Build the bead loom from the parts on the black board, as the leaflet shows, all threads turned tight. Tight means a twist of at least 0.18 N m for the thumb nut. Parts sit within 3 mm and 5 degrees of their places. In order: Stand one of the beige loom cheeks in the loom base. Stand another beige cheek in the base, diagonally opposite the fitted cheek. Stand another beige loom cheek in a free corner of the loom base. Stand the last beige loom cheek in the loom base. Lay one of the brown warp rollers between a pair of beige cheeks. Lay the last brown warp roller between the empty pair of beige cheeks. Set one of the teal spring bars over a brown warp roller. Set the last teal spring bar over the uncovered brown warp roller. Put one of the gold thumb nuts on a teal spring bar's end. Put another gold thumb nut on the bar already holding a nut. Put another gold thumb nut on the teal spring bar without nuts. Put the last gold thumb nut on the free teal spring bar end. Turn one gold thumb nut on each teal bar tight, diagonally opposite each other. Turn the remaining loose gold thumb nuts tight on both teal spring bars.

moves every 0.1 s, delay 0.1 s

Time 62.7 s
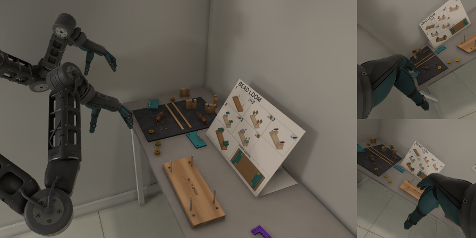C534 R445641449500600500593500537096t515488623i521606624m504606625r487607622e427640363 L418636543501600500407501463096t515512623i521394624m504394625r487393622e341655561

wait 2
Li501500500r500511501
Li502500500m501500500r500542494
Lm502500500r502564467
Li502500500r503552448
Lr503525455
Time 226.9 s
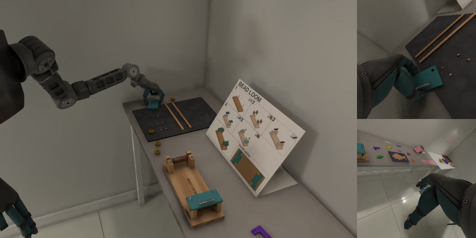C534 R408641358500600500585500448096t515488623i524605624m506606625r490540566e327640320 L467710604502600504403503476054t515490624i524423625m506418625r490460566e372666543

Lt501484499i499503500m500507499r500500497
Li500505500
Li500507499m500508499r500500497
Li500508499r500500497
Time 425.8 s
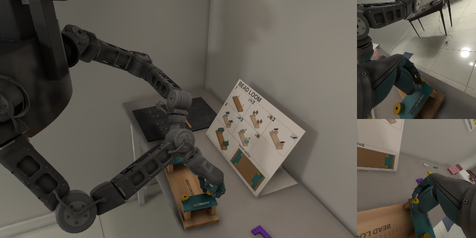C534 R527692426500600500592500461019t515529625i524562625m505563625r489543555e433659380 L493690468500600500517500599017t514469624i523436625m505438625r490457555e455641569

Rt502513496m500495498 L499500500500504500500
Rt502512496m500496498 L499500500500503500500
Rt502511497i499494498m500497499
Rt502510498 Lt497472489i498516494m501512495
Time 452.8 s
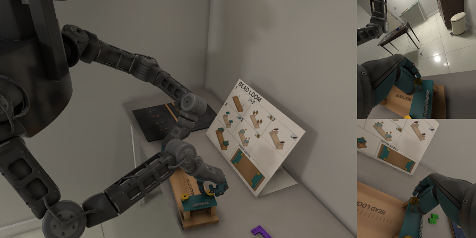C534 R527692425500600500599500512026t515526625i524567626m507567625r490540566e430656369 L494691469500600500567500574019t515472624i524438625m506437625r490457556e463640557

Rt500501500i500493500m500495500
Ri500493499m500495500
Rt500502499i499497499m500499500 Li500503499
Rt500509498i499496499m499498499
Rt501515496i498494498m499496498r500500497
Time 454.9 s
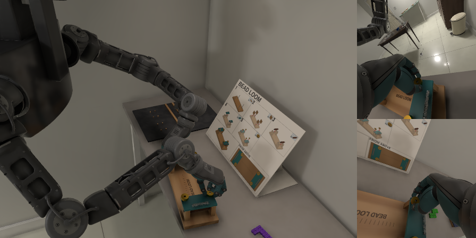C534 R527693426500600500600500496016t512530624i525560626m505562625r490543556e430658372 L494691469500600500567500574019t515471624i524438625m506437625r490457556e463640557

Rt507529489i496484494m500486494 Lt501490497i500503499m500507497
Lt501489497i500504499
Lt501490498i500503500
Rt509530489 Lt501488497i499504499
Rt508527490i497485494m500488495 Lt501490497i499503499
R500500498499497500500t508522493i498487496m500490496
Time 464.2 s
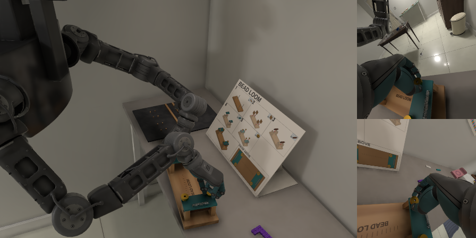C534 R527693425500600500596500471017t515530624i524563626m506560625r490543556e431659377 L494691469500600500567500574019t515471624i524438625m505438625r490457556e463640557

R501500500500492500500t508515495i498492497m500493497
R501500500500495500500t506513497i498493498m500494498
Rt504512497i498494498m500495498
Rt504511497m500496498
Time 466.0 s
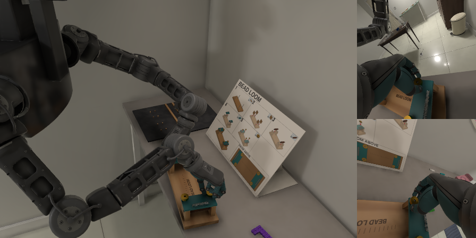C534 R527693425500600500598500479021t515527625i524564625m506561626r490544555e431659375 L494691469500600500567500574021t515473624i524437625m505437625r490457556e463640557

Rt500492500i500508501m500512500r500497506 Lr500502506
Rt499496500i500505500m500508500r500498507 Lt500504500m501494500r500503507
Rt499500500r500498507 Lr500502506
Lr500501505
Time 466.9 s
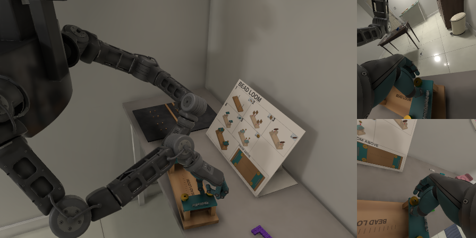C534 R527693425500600500598500479038t515520625i524573625m506573625r490540566e431659375 L494691469500600500567500574039t515480624i523427625m506427625r490460566e463640557

R500492500e503496497 L500493500500499500500
R500481500500499500500e506493495 L501483500500496500500
R499473500500493500500 L503480501500489500500
R495474500500483500500 L506487501500480500500
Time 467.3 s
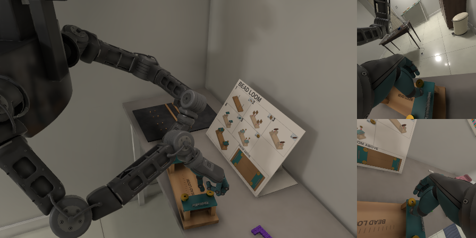C534 R527687425500600500598500480038t515520625i524573625m507573625r490540566e432658374 L494686469500600500564500577039t515480624i523427625m506427625r490460566e463639558

R492482498500476501500 L507496502500473500500
R491492497500472501500 L507499501500471500500
R492498498500470500500 L507499502500471499500
R492500498500469500500 L508499502500471499500
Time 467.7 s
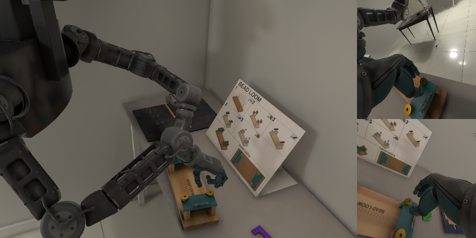C534 R524681424500600500599500515038t515520625i524573625m507573625r490540566e431654367 L497684469500600500531500595039t515480624i523427625m506427625r490460566e460639565

R491500498500470500500 L508499502500470500500
R492500497500470500500 L508499501500470500500
R492500498501470500500 L507499501500470500500
R492500498501470501500 L507499502500470499500
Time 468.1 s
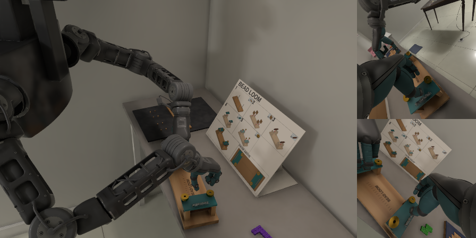C534 R521681423500600499583500556038t515520625i524573625m507573625r490540566e429651359 L501684470500600500489500599039t515480624i523427625m506427625r490460566e455639571

R491500498500470501500 L507499502500471500500
R491500498500470500500 L508498502500471500500
R492500498500469500500 L508498502500470500500
R492501498500469500500 L507499501500470499500e498506497
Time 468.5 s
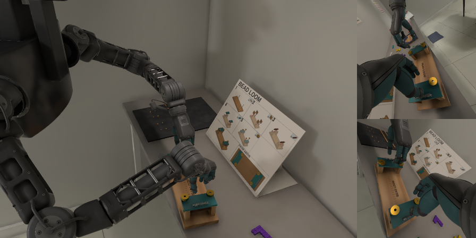C534 R517681422500600500547500588038t515520625i524573625m507573625r490540566e431647357 L504683471500600500444500583039t515480624i523427625m506427625r490460566e452641573

R492500499500470500500 L508499501500470499500
R492500498500470500500 L508499501500470500500
R492500497499470500500 L508499501500470500500
R491500498499470500500 L508498501500470499500
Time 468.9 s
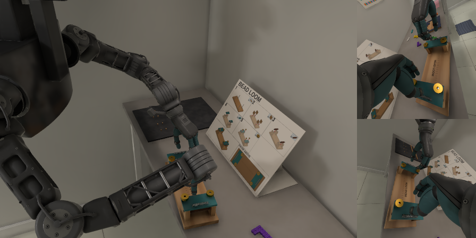C534 R514681422500600500510500599038t515520625i524573625m507573625r490540566e435645359 L507683472500600500417500556039t515480624i523427625m506427625r490460566e452644571

R492500498500470500500 L507498502500471499500
R492500498500469501500 L507499502500471500500
R492500498500469501500 L508499501501470500500
R492499498500470500500 L508499501501470500500e508509474
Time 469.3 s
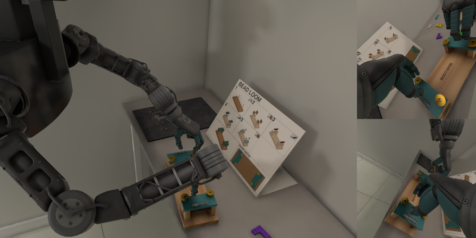C534 R510681421500600500466500594038t515520625i524573625m507573625r490540566e441642364 L510682473500600499401500517039t515480624i523427625m506427625r490460566e453649563

R492500497499471500500 L507498501500471499500e508506475
R492500498499471500500e513488510 L507498502500472499500
R493500499500476500500e511486505 L506499501501477500500
R496500499500484500500e508488502 L504500500501484500500
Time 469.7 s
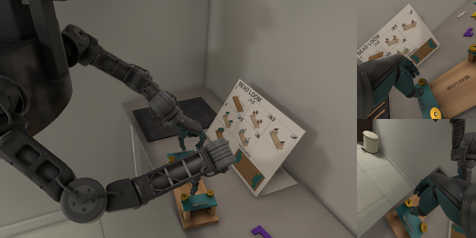C534 R507681420500600500431500572038t515520625i524573625m507573625r490540566e446638369 L513682473500600500403500476039t515480624i523427625m506427625r490460566e456652553

R497500499500490500500e505492501 L502500500500491500500
R498501500500494500500 L501500501500495500500
Re502494498 L501500501500497500500
R500500500500499500500
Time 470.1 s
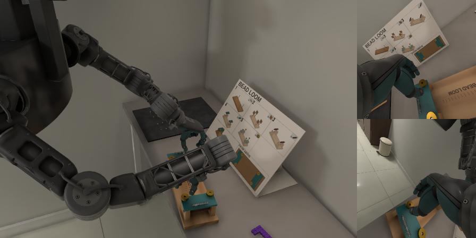C534 R505681420500600500422500562038t515520625i524573625m507573625r490540566e449633369 L514682474500600500407500463039t515480624i523427625m506427625r490460566e457654547

hold
hold
hold
hold
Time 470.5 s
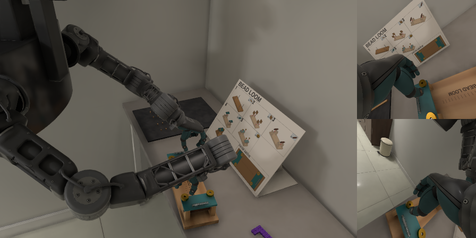C534 R505681420500600500421500562038t515520625i524573625m507573625r490540566e449633369 L514682474500600500407500463039t515480624i523427625m506427625r490460566e457654547

R501507502e502499502 L503506501
R502515505 L505512503
R502518505 L503515503
R501516503 L501513502
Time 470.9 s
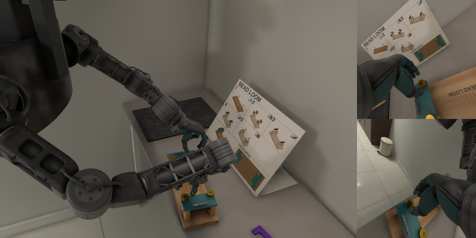C534 R506686421500600500421500562038t515520625i524573625m507573625r490540566e449633370 L516685474500600500407500463039t515480624i523427625m506427625r490460566e456654548

R500513501 L500511500
R500511500 L501509500
R500507500 L500506500
R500504500 L500504500
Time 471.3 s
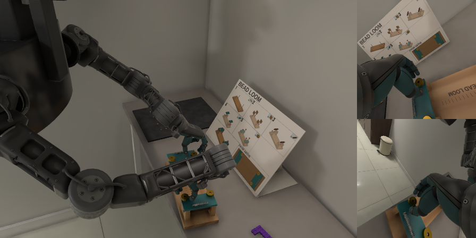C534 R506690422500600500421500562038t515520625i524573625m507573625r490540566e449635372 L516689474500600500407500463039t515480624i523427625m506427625r490460566e455655548

hold
R500501500
L500500500
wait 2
R501500499t500506500i500496500m500495500 L500500499t500495500i500504500m500505500
R501499498
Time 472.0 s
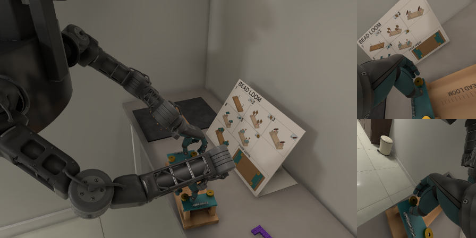C534 R506691422500600500421500562038t515520625i524573625m507573625r490540566e449635372 L516690474500600500407500463039t515480624i523427625m506427625r490460566e455655548

R500499498499500500500i500496500m500495500 Li500504500m500505500
Rt500505500i500496500m500495500 Lt500496500i500504500m500505500
Rt500504500i500496500m500495500 L500500499i500504500m500505500
Rt500505500i500496500m500495500 Lt500496500i500504500m500505500
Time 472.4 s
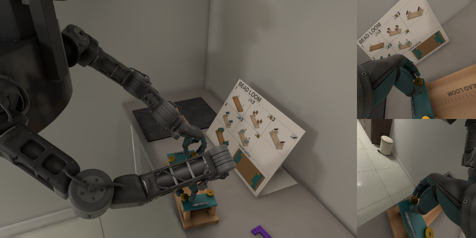C534 R506691421500600499421500562026t515526625i524568625m507567625r490540566e449635372 L516690474500600500407500463028t515475624i523431625m506433625r490460566e455655548

Rt499500500i500496500m500495500 Lt500496500i500505500m500506500
R500500500500502500500t500499500i500501500m500495500 L500500500500501500500t500496500i500505500m500500499
R500500500500511500500t500504499i500499500m500499500 L500500500500510500500t500501500i500505500m500500499
R500501500500522500500t501510497i499497499m499498498r500500499 L500500500500522500500t500497499i500501499m500504498
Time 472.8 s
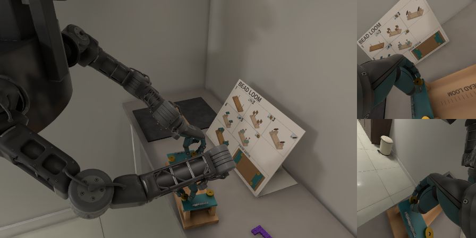C534 R506691421500600499422500562021t515528625i524565626m507562626r490540566e449635372 L516690474500600500407500463021t515472625i523436626m506436626r490460566e455655548

R500501500501535500500t501514496i499494498m499495497r500500497 L500501501500536501500t500492498i500502499m500508498r500499498
R500501500501546500500t502512497e471512466 L499501501500546501500t501488497i499503498r500500497
R499501501501551500500t502513497i499494498m500495498r500500497 L498501501500551501500t500488497e497476540
R499500501500552500500t503514496i499493498r500500497 L498501500500552501500t500487497i499504499m499506498r500500497
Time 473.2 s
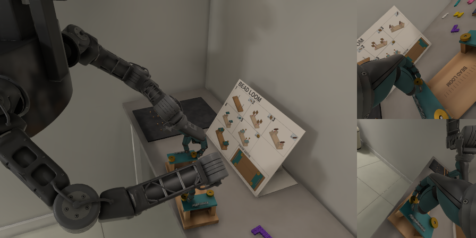C534 R507691421500600499458501591018t514530624i524565625m506561624r490540563e441639362 L516690474500600500400500509020t516472624i524437625m507438625r490459564e453651559

R499500502501550500500 L499501501499550501500t499487497i499505499m499507498r500500497
R499500502501547499500i499494499r500500497 L499501501499547501500t499486496i499506498m500508497e507474518
R499500503501545499500t504515496r500501497e473509484 L499501501499545501500r500499497
R499500504501544499500e473522498 L500501501499544501500
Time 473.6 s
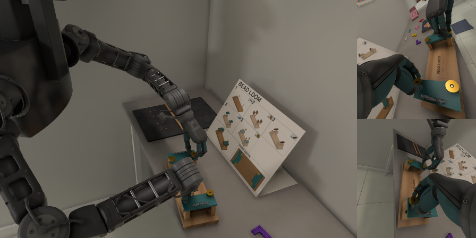C534 R507691420500600499528501596017t513530624i524564625m506560624r490540560e427642350 L516690474500600501431500572018t516471624i523437625m506437625r490460561e454640570

R500500505501544499500e473536512 L499501501499544501500i500505499r500499497
R500500505501545500500m500497499r500501498e478535518 L499500501500545501500
R501500504501546500500e485528519 L499500501500547501500
R501500504500548499500t507516495 L499500501500549501500t499486496r500499499
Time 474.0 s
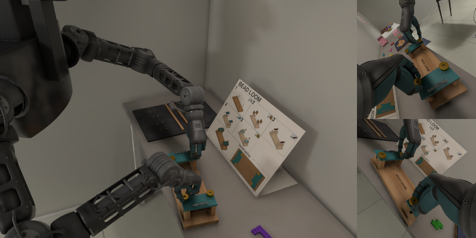C534 R506691420499600500585501553017t512529624i524563625m506560624r490542557e416655353 L516690474500600501495499600018t516471624i524438625m507438625r490459557e462635565

R501500505500551499500r500501499 L499500501500552501500
R502500505500553499500 L499500501500553501500
R502499505500551499500 L499500500500551501500
R502499505500542499500 L499500500500542500500m499506498r500499499e519487461
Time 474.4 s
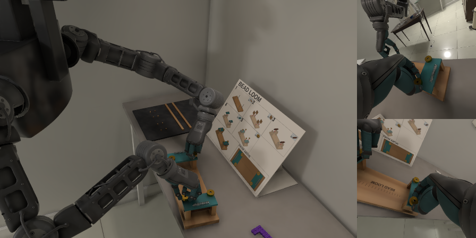C534 R506691420499600500600501493018t512529624i524563625m506560624r490543556e415663363 L515690474500600500556500583019t516472624i524439625m507438625r490458557e468635553

R501499504500531500500t508516496 L499499499500532500500
R501499504499517500500 L499499499500518500500
R501499504499506500500
R501500504500501500500t507514496i499492497m500495498
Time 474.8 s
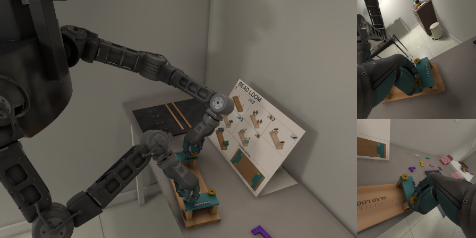C534 R507691420500600500586500449017t513531624i524565625m506562625r490543556e418667375 L515690474500600499587500549019t517472624i524439625m506439625r490457556e474631541

hold
Rt505510497i499494498m500496498 Lt498488497i499502499m500503499
Rt502504500i499498500m500499500 Lt499496499i500501500m500501500
Rt500499500i500501500m500501500 Lt500501500i500499500m500499500
Rt500497500i500503500m500503500 Lt500503500i500497500m500497500
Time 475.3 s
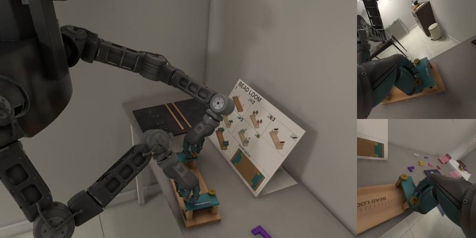C534 R507691420500600500585500448019t513530624i524565625m506562625r490543556e419667376 L515690474500600500587500548020t517474625i524439625m506439625r490457556e474631541

Rt501495500i500505500m500505500 L500500499t499504500i500495500m500494500
Rt502491500i500509500m500511500r500498504 Lt498507499i500490500m500489500r500502504
R500500501i500506500m500511500r500497506 Lt498507499r500503506
Rt501495500i500503500m500508500r500497507 Lt499502500i500494501r500502507
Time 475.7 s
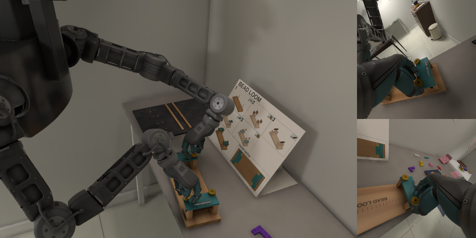C534 R507691421500600500585500448033t514523624i524572625m506570625r490542558e419667376 L515690474500600500588500548034t516480624i524431625m506431625r490458558e474631541

Rm500501500r500499506 Lr500501506
Li500499500r500500504
R500500500500499500500r500501503 L500500501501499500500r500500503
R500500500500494500500 L500500500501494500500
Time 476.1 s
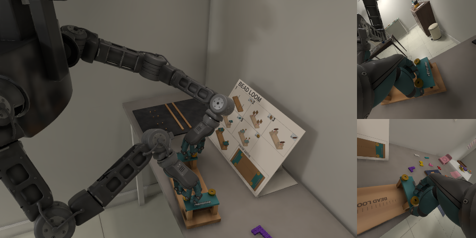C534 R507691421500600500586500448039t515520624i524574625m506574625r490540565e419667376 L515690474500600500587500549038t516481625i524428625m506427625r490460565e474631541

R500500500500485500500 L500500500500485500500i500499500
R499500500500469500500e492490470 L500501500500470499500
R499501500500456500500 L500502501500456499500
R499500499500449500500 L500501500500448499500e479507547
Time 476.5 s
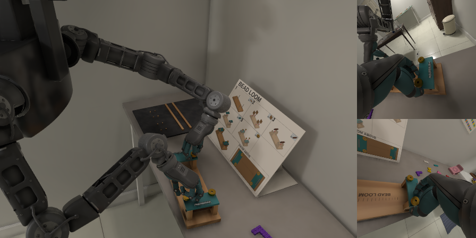C534 R507691421500600500599500486039t515520624i524574625m506574625r490540566e416664365 L516690474501600501562499579038t516480625i524427625m506427625r490459566e469634551

R499500500500447500500 L499500500499447500500
R500499500500449500500 L500499500499449500500
R500500499500452500500 L500500500499452499500
R500500499501453500500 L500500499500454499500e482506522
